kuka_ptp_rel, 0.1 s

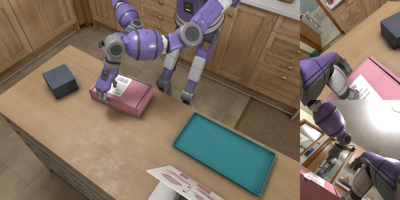R joints 32 51 -58 125 -70 -57 103, 471 -133 122, 88 11 -47, 46 6 88, 83, tips 15 -2 124, 21 95 126, 4 96 125, -12 96 122. L joints 88 -2 -55 50 34 -81 40, 627 -32 85, -24 1 -97, -97 2 24, 53, tips 15 -13 124, 21 -81 126, 4 -81 125, -12 -82 122. Torso joints 472. Base. Camera 1065 487 864, -50 -36 -79, -58 82 0

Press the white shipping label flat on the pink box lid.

R: PTP_REL {A1 0.02, A2 -0.04, A3 -0.01, A4 0.01, A5 0.03, A6 -0.01, A7 -0.08}
R: GRIP(83.0)
L: PTP_REL {A1 -0.39, A2 0.24, A3 -0.20, A4 0.17, A5 -0.03, A6 0.37, A7 0.08}
L: GRIP(51.4)
L: SET_thumb({thumb_x -0.1, thumb_y -1.4, thumb_z 0.0})
L: SET_index({index_x 0.0, index_y 0.8, index_z 1.0})
